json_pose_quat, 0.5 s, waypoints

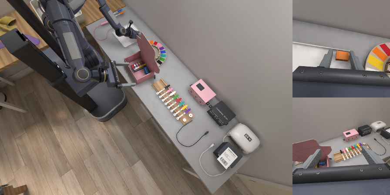R 155 -491 428, 81 -37 -45, -43 -90 -3, 110. L 619 -37 26, 81 -13 -57, -9 -99 10, 45. Base. Camera -30 -807 1063, 24 25 -94, 73 -68 0
{"right": {"position": [0.155, -0.491, 0.428], "rotation": [0.104, 0.830, -0.194, 0.513], "gripper": 0.110}, "left": {"position": [0.619, -0.037, 0.026], "rotation": [0.066, 0.887, -0.016, 0.458], "gripper": 0.045}, "base": [0.000, 0.000, 0.000]}

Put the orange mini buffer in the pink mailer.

{"right": {"rotation": [0.104, 0.829, -0.193, 0.514]}, "left": {"position": [0.620, -0.035, 0.024], "rotation": [0.046, 0.888, -0.027, 0.458]}}
